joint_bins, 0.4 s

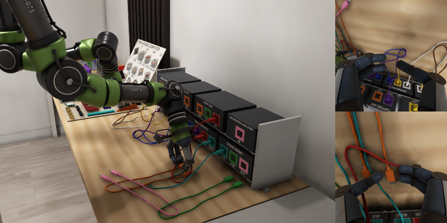R joints -11 11 68 -40 -86 -72, 517 -213 786, 5 0 -100, 1 100 0, 30, tips 0 -24 130, 12 23 131, -12 23 131. L joints -35 -6 110 -29 -108 -60, 406 39 919, 20 -25 -95, 5 97 -24, 20, tips 0 19 129, 12 -18 131, -12 -18 131. Torso joints 736. Base. Camera 114 -978 1305, 39 85 -36, 91 -42 0

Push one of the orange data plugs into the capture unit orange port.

128 131 119 128 132 131 59 128 129 128 128 128 128 128 128 128 128 128 128 128 128 128 41 128 128 128 128 128 128 128 128 128 128 128 128 128
